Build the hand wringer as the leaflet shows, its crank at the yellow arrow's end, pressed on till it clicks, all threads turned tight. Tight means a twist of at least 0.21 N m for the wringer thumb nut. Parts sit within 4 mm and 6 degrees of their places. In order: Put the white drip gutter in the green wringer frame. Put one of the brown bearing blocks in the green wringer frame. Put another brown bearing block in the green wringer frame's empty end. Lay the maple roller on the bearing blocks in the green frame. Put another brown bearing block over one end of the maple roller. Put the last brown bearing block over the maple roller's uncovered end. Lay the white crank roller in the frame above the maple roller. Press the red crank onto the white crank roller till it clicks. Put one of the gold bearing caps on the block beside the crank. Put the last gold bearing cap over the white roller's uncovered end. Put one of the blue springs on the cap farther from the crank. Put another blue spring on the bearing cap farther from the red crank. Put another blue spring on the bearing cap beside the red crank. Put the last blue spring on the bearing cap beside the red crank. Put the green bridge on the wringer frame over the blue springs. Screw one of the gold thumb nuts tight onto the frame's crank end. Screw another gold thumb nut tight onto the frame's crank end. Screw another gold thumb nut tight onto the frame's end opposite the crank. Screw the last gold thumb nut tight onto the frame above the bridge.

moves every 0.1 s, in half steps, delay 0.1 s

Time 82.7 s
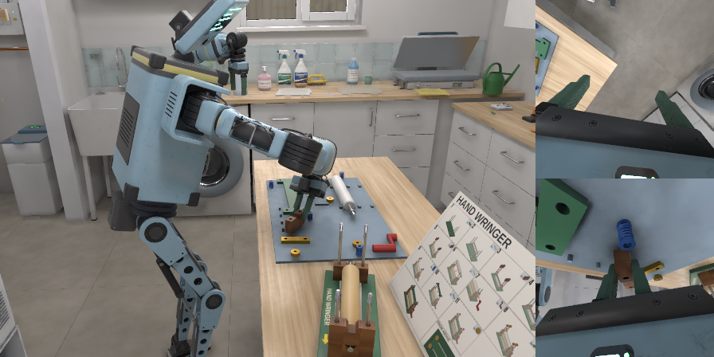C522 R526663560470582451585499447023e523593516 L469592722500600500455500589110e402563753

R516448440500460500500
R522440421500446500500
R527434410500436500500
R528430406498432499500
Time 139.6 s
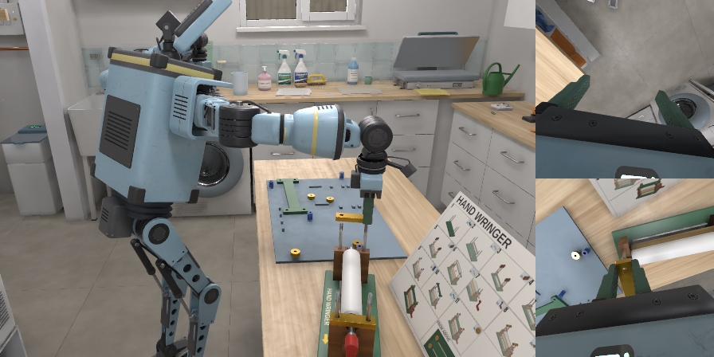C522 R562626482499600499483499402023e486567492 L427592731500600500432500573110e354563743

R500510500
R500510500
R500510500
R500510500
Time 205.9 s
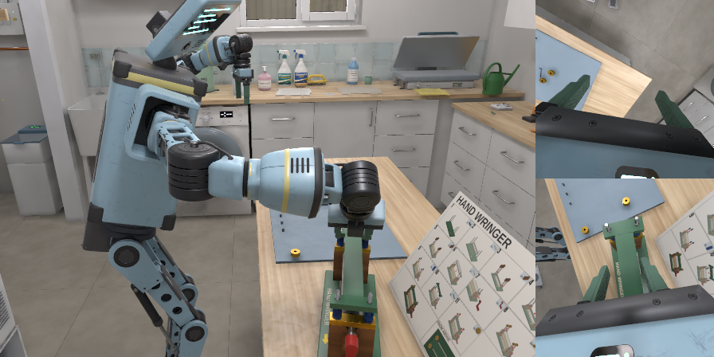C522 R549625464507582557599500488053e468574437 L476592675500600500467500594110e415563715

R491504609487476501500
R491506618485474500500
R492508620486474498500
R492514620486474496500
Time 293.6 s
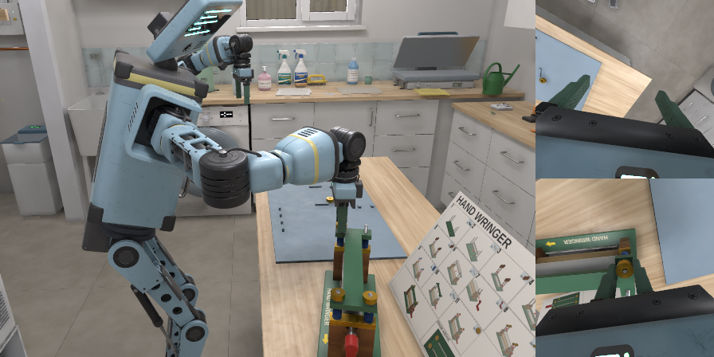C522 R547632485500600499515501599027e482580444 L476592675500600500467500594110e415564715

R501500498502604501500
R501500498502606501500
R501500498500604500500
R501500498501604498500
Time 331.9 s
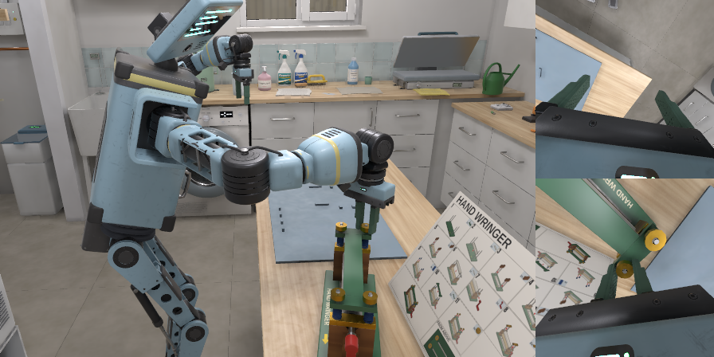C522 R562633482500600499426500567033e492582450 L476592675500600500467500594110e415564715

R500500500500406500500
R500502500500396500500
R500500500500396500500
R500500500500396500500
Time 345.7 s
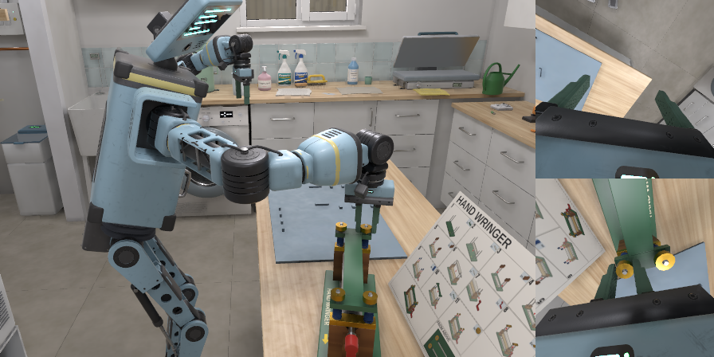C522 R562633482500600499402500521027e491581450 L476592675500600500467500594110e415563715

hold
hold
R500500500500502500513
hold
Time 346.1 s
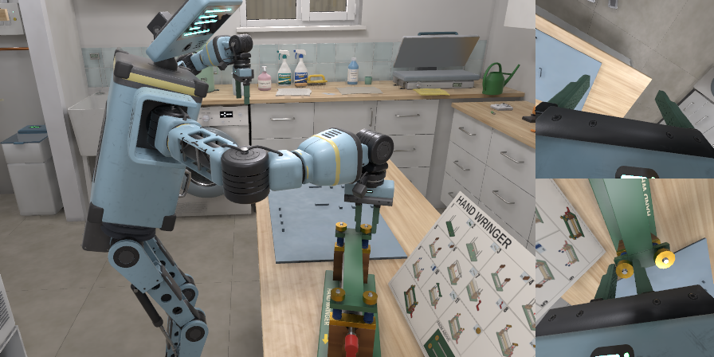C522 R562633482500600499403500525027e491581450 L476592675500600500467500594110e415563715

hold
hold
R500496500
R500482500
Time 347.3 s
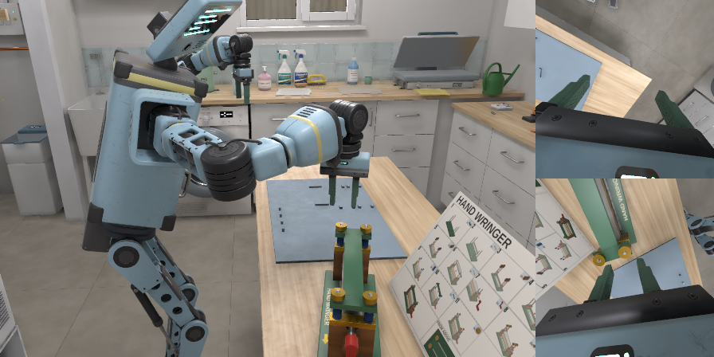C522 R544615487501600499404501526040e481576443 L476592675500600500467500594110e415563715

R466484509
R482492505
hold
hold
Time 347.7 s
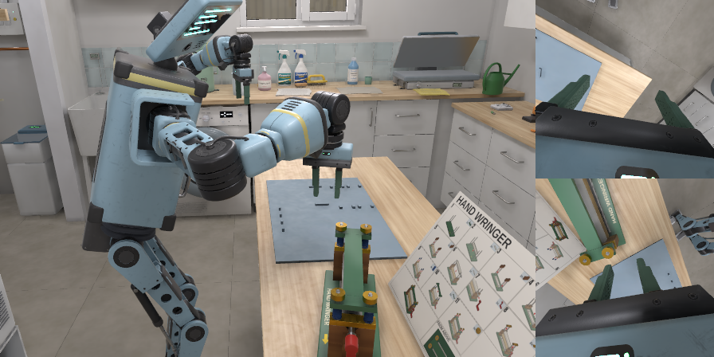C522 R538612489501600499404501526040e479575442 L476592675500600500467500594110e415563715

hold
hold
hold
hold
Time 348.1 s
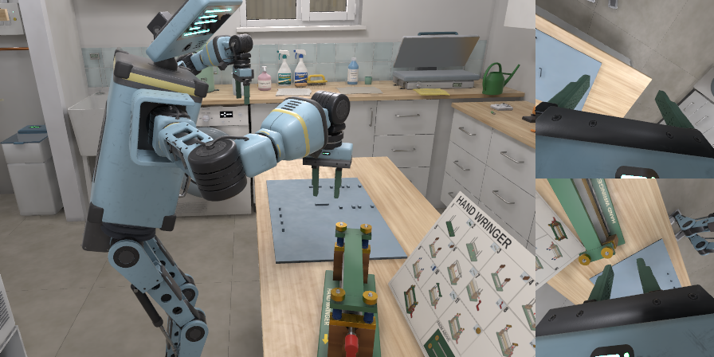C522 R538612489500600499404500526040e479575442 L476592675500600500467500594110e415563715

hold
hold
hold
hold
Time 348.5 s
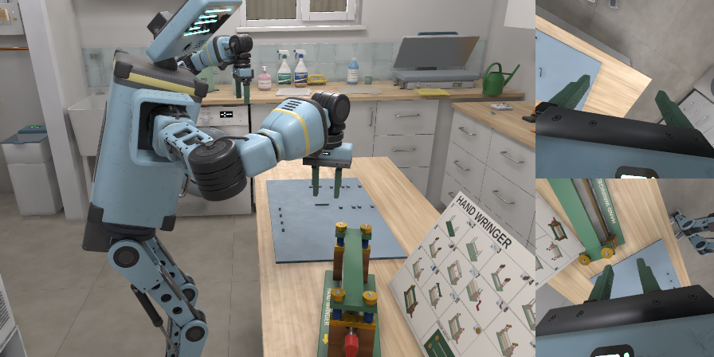C522 R538612489500600499403500526040e479575442 L476592675500600500467500594110e415563715

hold
hold
hold
hold
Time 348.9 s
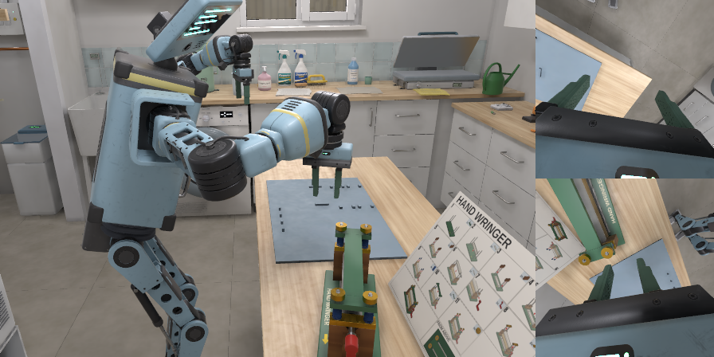C522 R538612489500600499403500526040e479575442 L476592675500600500467500594110e415563715

done
